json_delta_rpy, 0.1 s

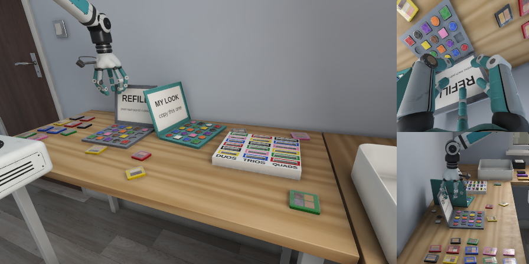R 595 67 176, 2 0 -100, 100 6 2, 63, tips 0 -40 147, 37 -12 146, 23 32 146, -24 32 146, -37 -12 146. Base. Camera -115 -586 333, 86 33 -38, 34 -94 -4

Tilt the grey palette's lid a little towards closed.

{"arm": {"position": {"x": 15.9, "y": -9.7, "z": 9.6}, "rotation": {"roll": 0.0, "pitch": 0.1, "yaw": -1.5}, "grip": 0.41}}
